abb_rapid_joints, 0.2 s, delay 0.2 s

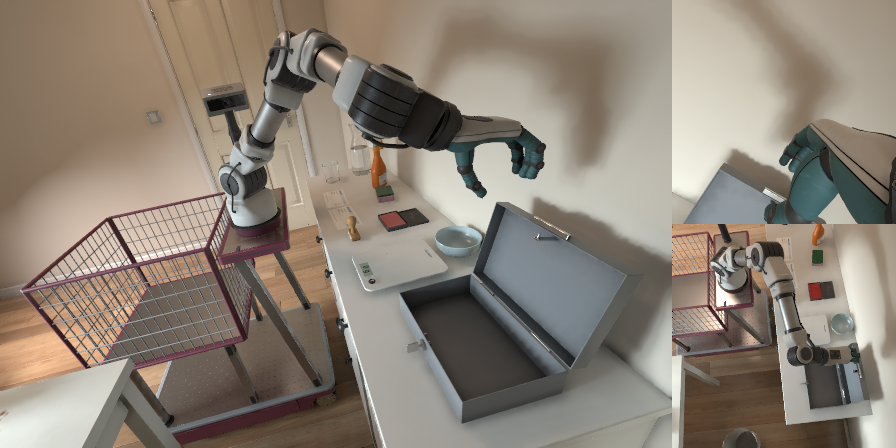R joints 39 44 -43 73 91 74 -97, 754 -675 1104, 38 2 -93, 93 -5 37, 50, tips 15 14 124, 21 79 125, 4 79 125, -12 80 122. Camera 445 -1082 1304, 9 88 -46, 97 -18 -17
MoveAbsJ [39.4,43.7,-42.7,73.0,91.0,73.8,-97.2], vmax, fine, tool0;
g_MoveTo 49.9;
Set_thumb [15.1,14.4,124.2];
Set_index [21.0,79.4,125.2];
Set_middle [4.1,79.1,125.1];
Set_ring [-12.4,79.8,121.8];

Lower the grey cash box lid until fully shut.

MoveAbsJ [42.2,48.3,-39.6,66.7,94.8,73.3,-99.0], vmax, fine, tool0;
g_MoveTo 50.2;
Set_thumb [15.3,14.7,124.2];
Set_index [21.0,79.5,125.2];
Set_middle [4.1,79.2,125.2];
Set_ring [-12.5,80.3,121.8];
